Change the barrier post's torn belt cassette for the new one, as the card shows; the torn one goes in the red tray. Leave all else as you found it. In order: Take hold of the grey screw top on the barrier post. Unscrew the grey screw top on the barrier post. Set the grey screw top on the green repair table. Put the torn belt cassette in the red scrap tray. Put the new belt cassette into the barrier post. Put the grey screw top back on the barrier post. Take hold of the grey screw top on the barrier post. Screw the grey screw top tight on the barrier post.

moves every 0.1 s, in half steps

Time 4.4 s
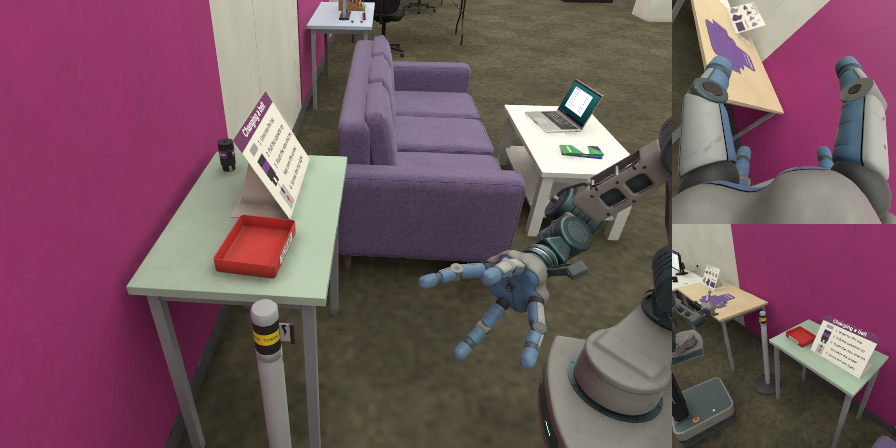C534 R549633379424507435435487575160t500407658i593500658m500593658r407500658e639582422

hold
R500494500
R500480500e501482498
R500468500e496464502
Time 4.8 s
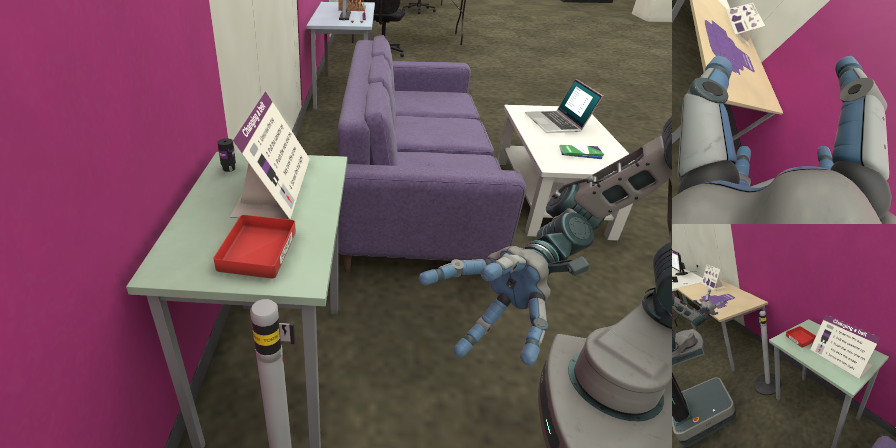C534 R549629379424507435435487575160t500407658i593500658m500593658r407500658e640581422

R500464500e495458503
R500470500e497468503
R500484500e500484500
hold
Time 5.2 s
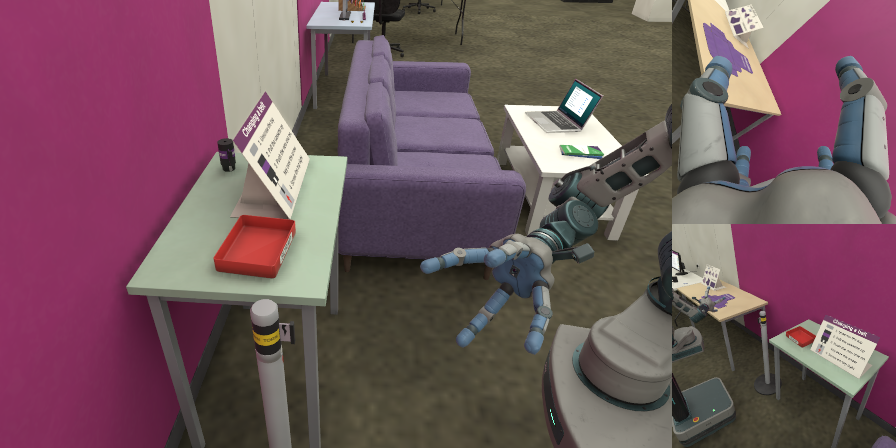C534 R549625379424507435435487575160t500407658i593500658m500593658r407500658e639574422

hold
hold
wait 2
B500500496
B500500487
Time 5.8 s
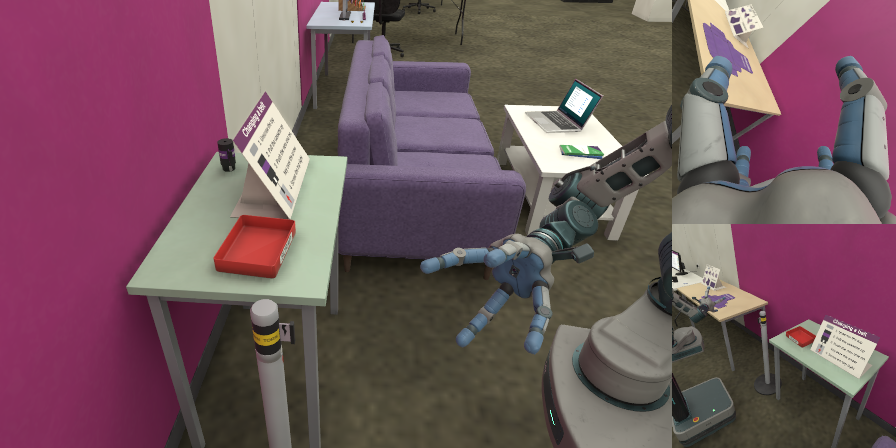C534 R549625379424507435435487575160t500407658i593500658m500593658r407500658e639574422

B500500476
B500500466
B500500458
B500500450
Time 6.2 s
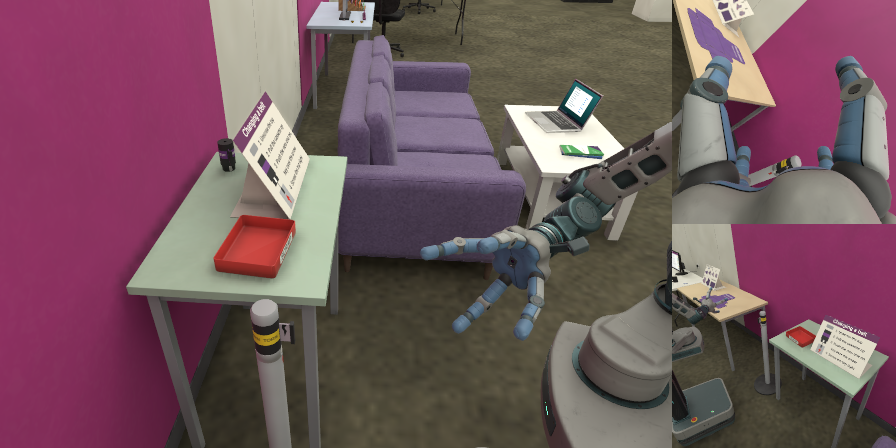C534 R549625388418507443442487581160t500407658i593500658m500593658r407500658e643574422

B500500443
R500500503 B500500436
B500500431
B500500427
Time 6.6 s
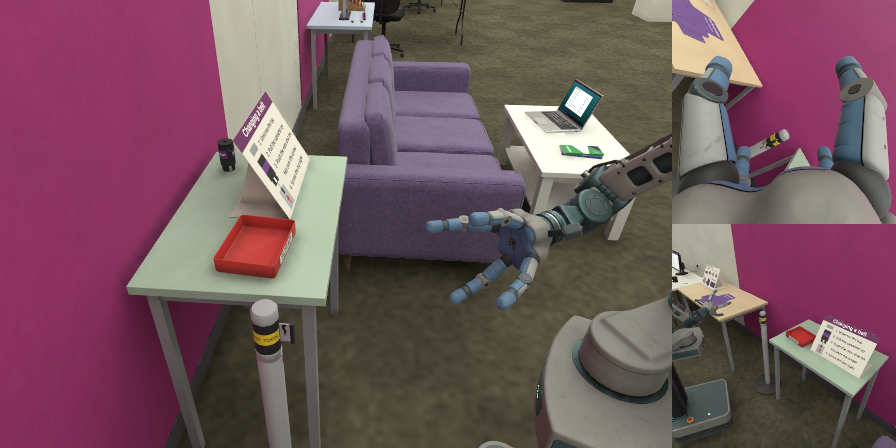C534 R551625405409507459459487590160t500407658i593500658m500593658r407500658e650574421

B500500424
B500500421
B500500420
B500500421
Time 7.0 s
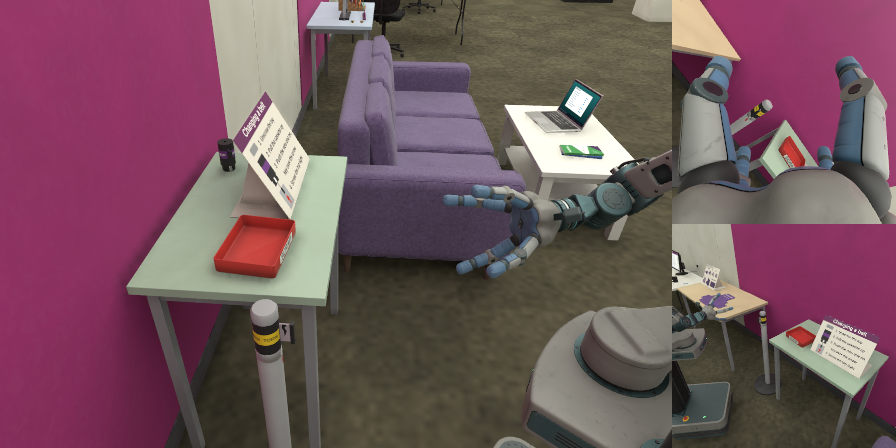C534 R559625426402507482481487597160t500407658i593500658m500593658r407500658e658574417

B500500424
B500500427
B500500431
B500500437
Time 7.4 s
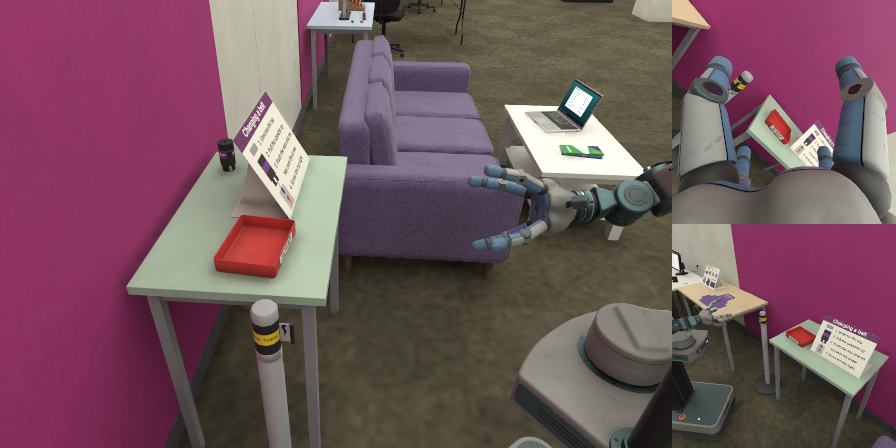C534 R570625443400507505504487599160t500407658i593500658m500593658r407500658e665574412

B500500444
B500500451
R498500499 B500500459
B500500468
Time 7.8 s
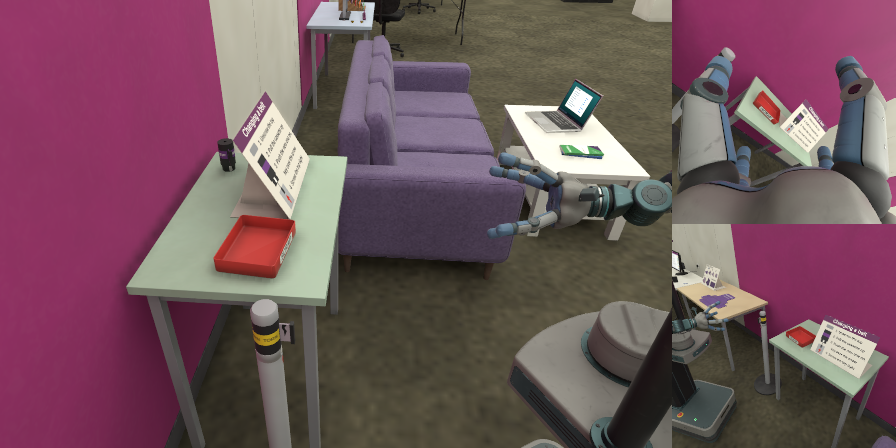C534 R580625453402507520519487597160t500407658i593500658m500593658r407500658e668574407

B500500478
B500500487
hold
R498500499
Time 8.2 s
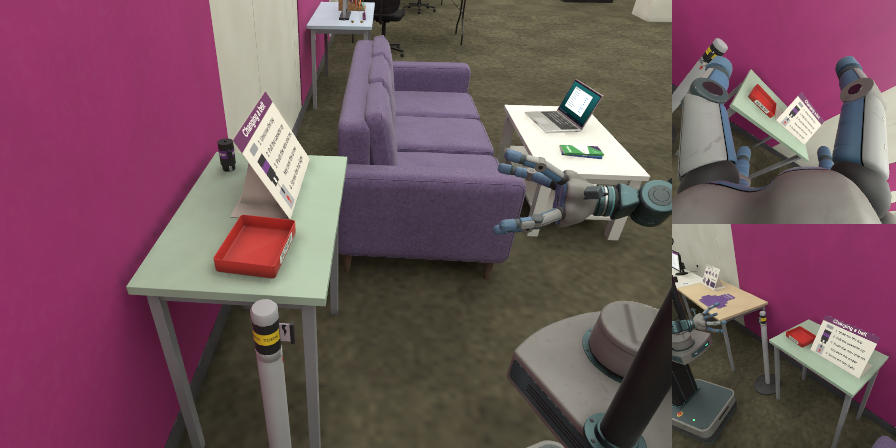C534 R583625455403507525524487596160t500407658i593500658m500593658r407500658e669574406

hold
hold
hold
B502500501
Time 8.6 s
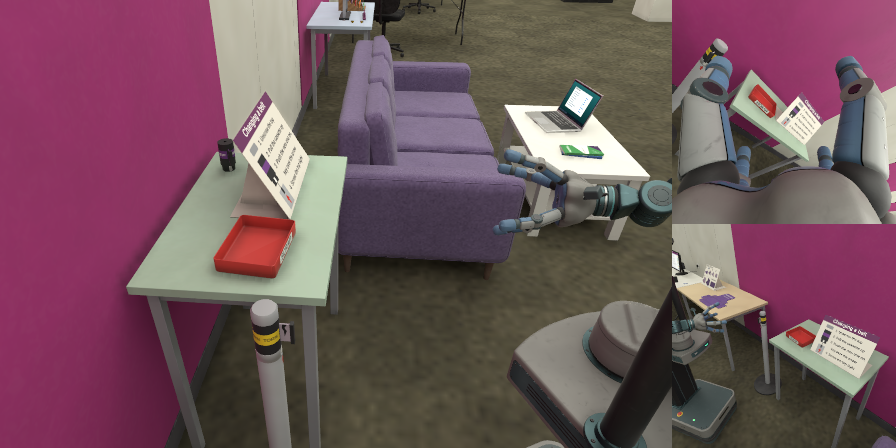C534 R582625455403507525524487596160t500407658i593500658m500593658r407500658e669574406

B509500507
B519500516
B531501526
B541501534
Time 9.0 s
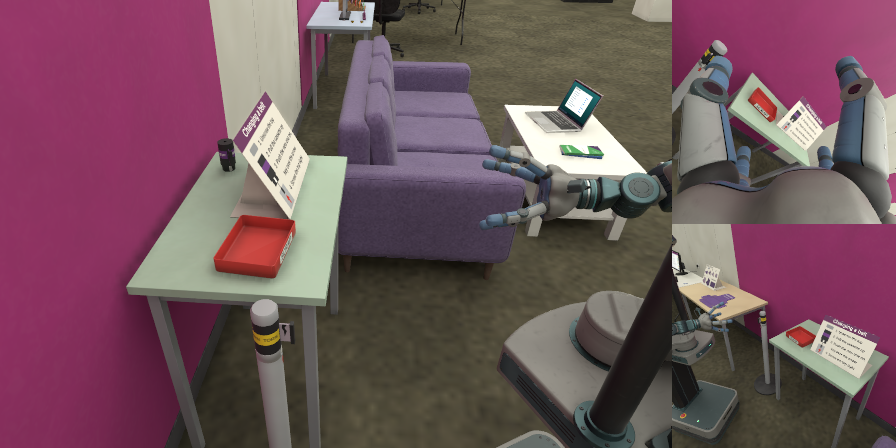C534 R575624461402507519518487597160t500407658i593500658m500593658r407500658e665574415

B549502540
R497500500 B556502545
B561503549
B563503551
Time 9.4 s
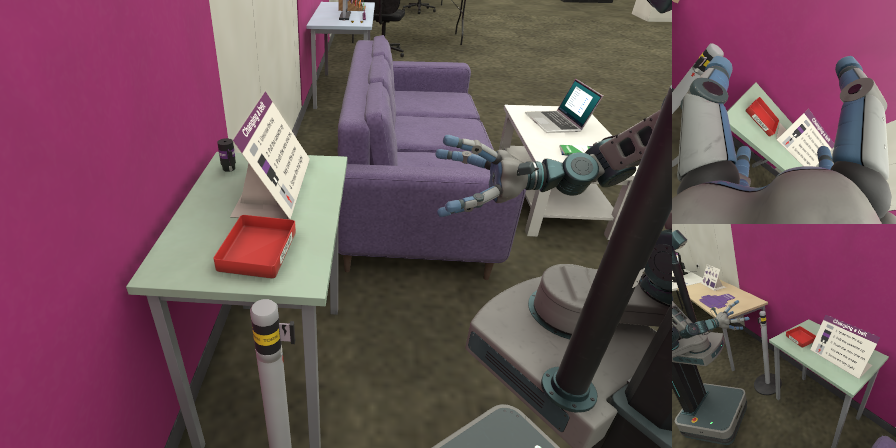C534 R553625474400507505504487599160t500407658i593500658m500593658r407500658e651574440

B564503551
B562503549
B558503547
B552502541
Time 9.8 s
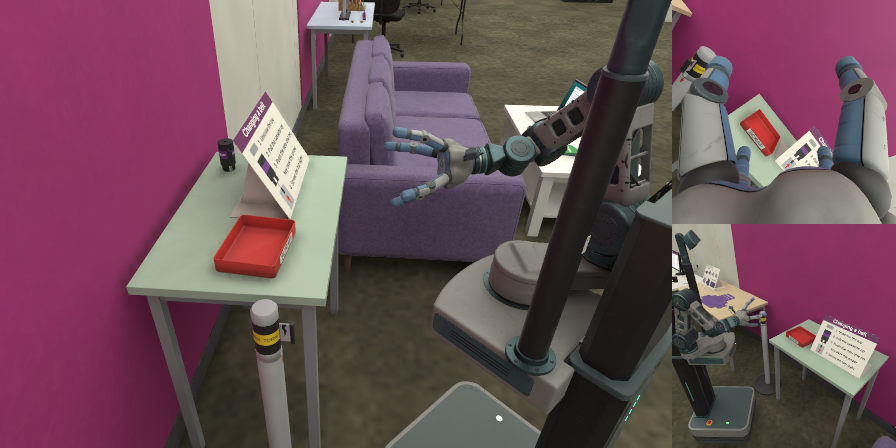C534 R529625484401507489489487599160t500407658i593500658m500593658r407500658e630574466

B544502534
B535501528
B525501519
R503500500 B513501509
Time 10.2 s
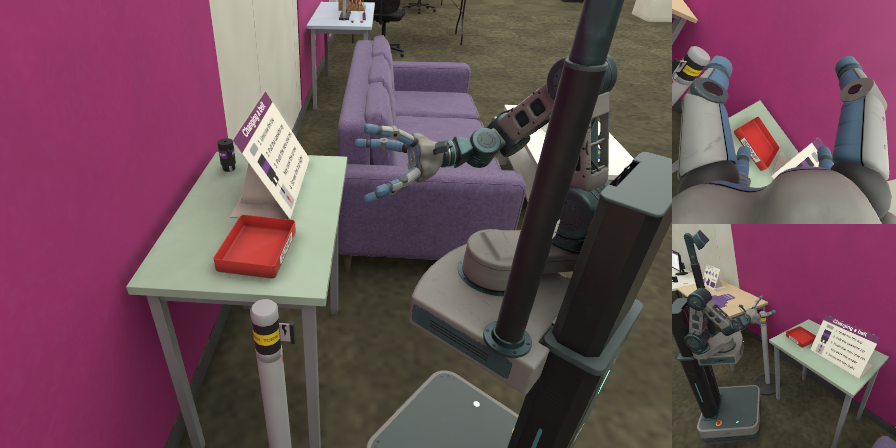C534 R516625488402507482481487597160t500407658i593500658m500593658r407500658e617574480

hold
hold
hold
hold
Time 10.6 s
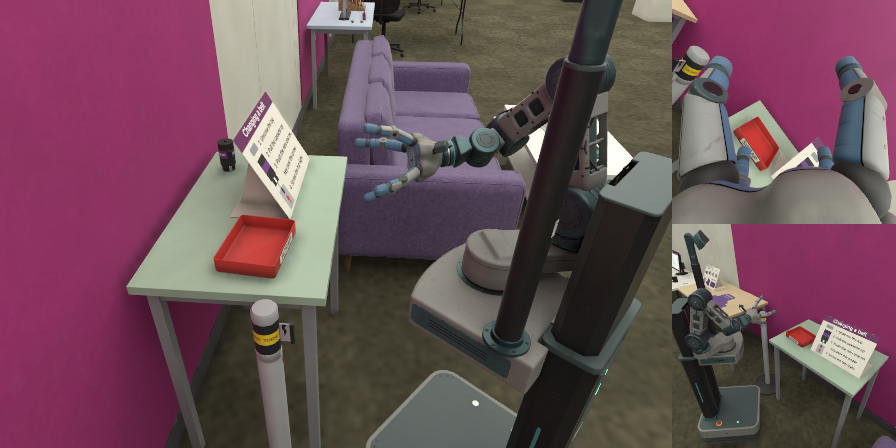C534 R517625489402507482481487597160t500407658i593500658m500593658r407500658e616574480

hold
hold
R473506482493500483500t500512500i488500500m500488500r512500500 B500500500
R448512468488502468500
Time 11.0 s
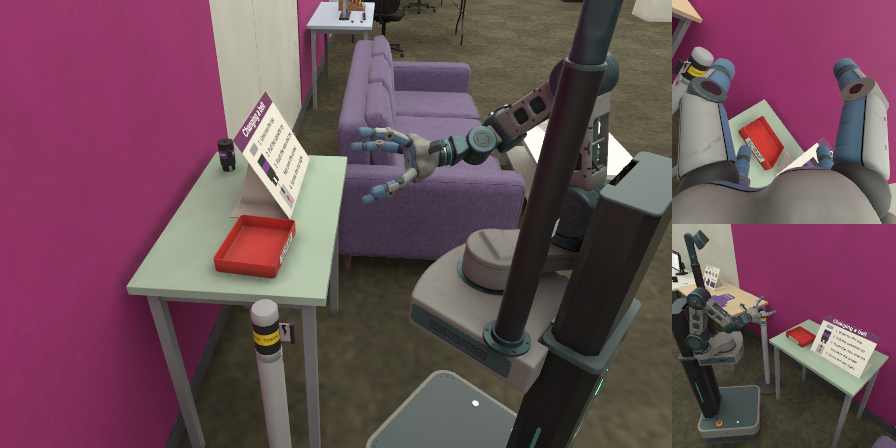C534 R513626486403514481480492598154t500414658i587500658m500587658r413500658e617573478

R444508464488506463500t500511499i489500499m500489499r511500499
R453506469488508463500t500510499i490500499m500490499r510500499e532490475
R457504473488510463500t500512500i489500500m500489500r511500500e534492525
R457506476488510465500t500512500i488500500m500488500r512500500e525496575
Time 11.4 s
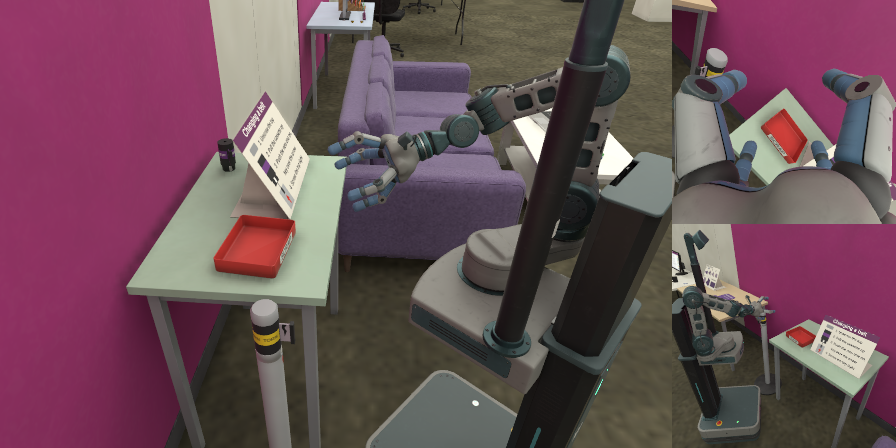C534 R503629479409538483484506599126t500429657i574500658m500574658r426500658e622571475

R459504477487512467500t500513500i488500500m500488500r512500500e499502598
R457504476487514467500t500512500i488500500m500488500r512500500e469502593
R451504471485520463500t500512500i488500500m500488500r512500500e432500574
R441510461482526457500t500511500i488500500m500488500r512500500e397498551
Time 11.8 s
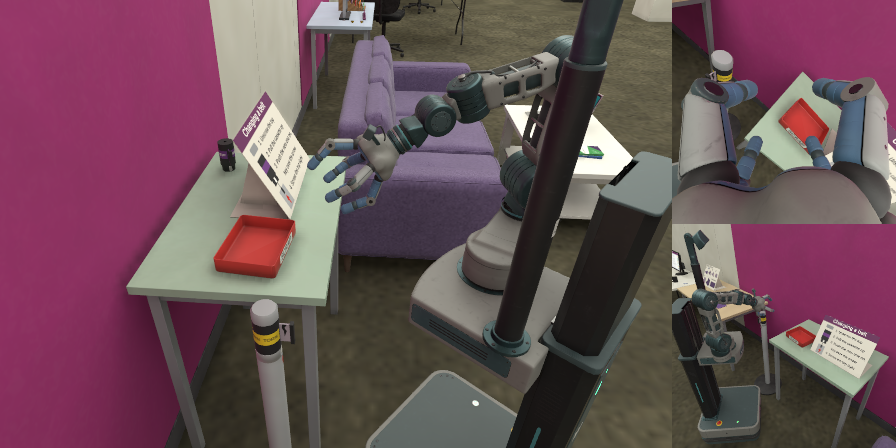C534 R493630474420558487498520598096t500444657i559500658m500559658r441500658e616571493

R432514453476530455500t500505500i490500500m500489500r511500500e377500519
R429516451475534456500t500504500i495500500m500495500r505500500
R431518448475538459500t500501500m500499500r501500500
R431520448475540462500t500507499i492500499m500493499r507500499
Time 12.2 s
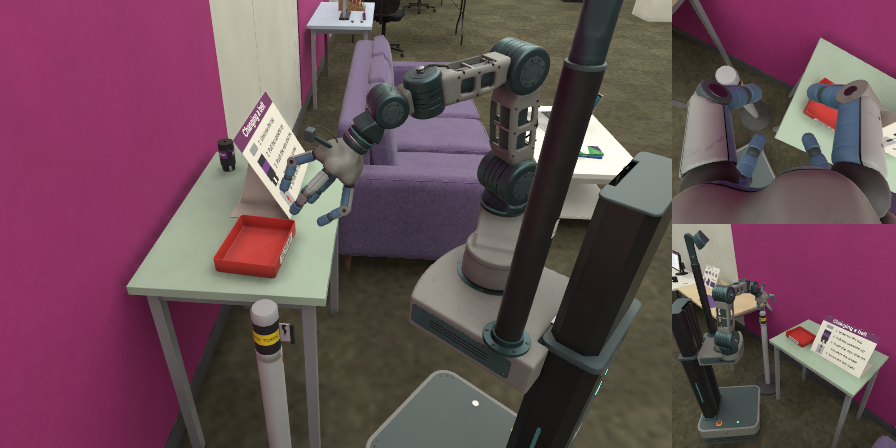C534 R479635463440579492532533589084t500449657i552500658m500552658r448500658e589572494

R430522446478540465500t500501500i498500500m500498500r502500500
R434524445479540463500t500504500i492500499m500492499r508500499
R442526439483540461500t500497500i502500500m500501500r498500500
R452532436487540460500t500498500m500502500r498500500
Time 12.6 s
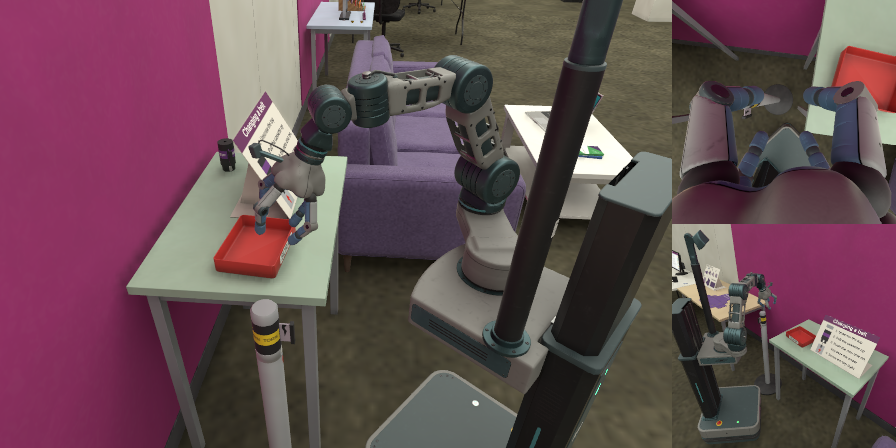C534 R467640451463593495565530569077t500451657i548500657m500548657r452500657e560578486

R463538430492540458500
R474544427497538458500
R481546425500534460500
R484544427502528464500e396568427
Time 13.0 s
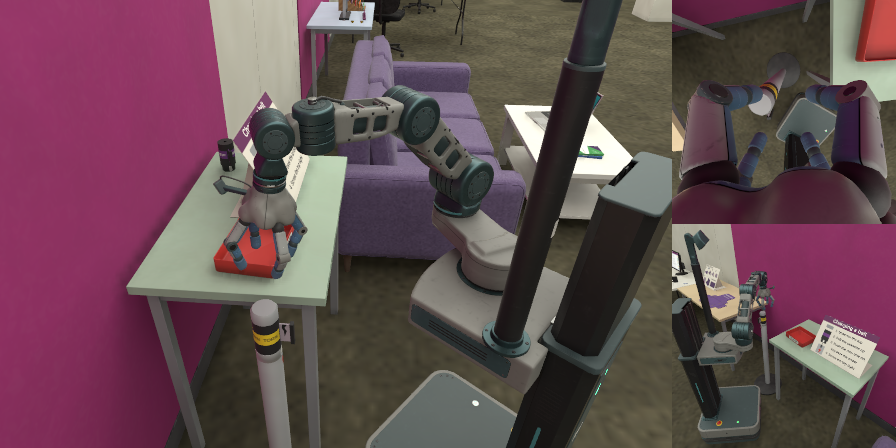C534 R462650436492600499588508548081t500450657i550500657m500550657r450500657e533589473

R488538438503520476500e424564435
R491532452502510489500e456542450
R497520470e483520471
R499506489500500500500
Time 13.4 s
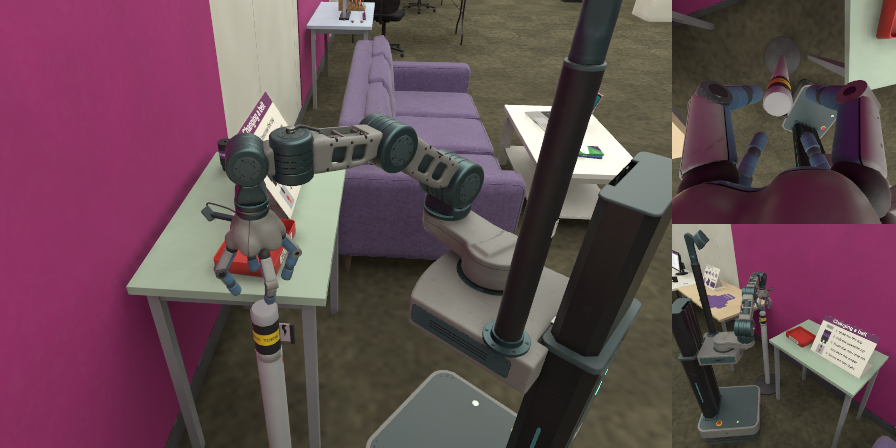C534 R461655427500600500591500541081t500450657i550500657m500550657r450500657e521599462

hold
hold
hold
R501522490500494500500t500505500i495500500m500495500r505500500
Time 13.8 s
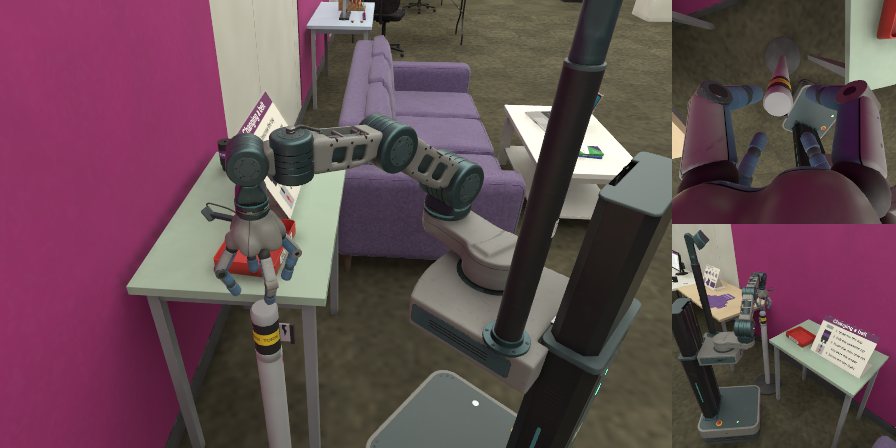C534 R461656427500600500591500542081t500450657i550500657m500550657r450500657e521599462

R500546482500490500500e496544480
R500558484500486500500t500505500e496558478
R501558490499486502500i497500500m500497500r503500500e499558480
R501550498502488501500t500509498i485500497m500486497r515500497
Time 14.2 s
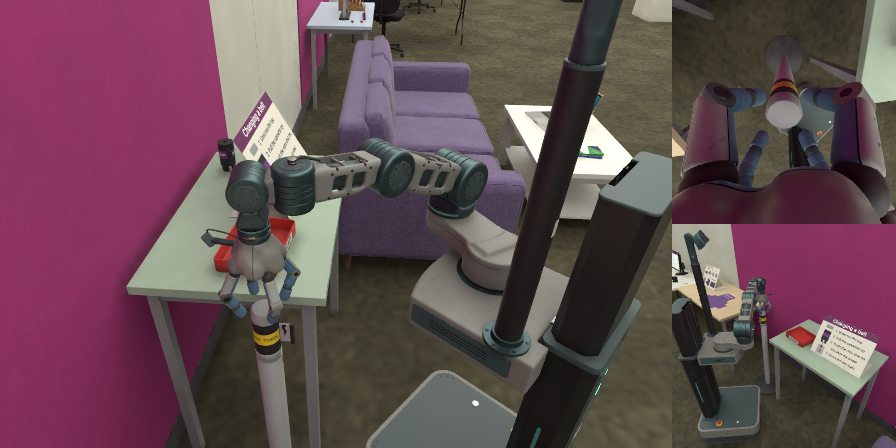C534 R461668424500600500586500550069t500456657i545500657m500545657r456500657e520610458

R501534498502492501500t500503499i495500499m500495499r505500499
R500520500t500499501i501500501m500501501r498500501
hold
R500500500i504500501m500504501r496500501
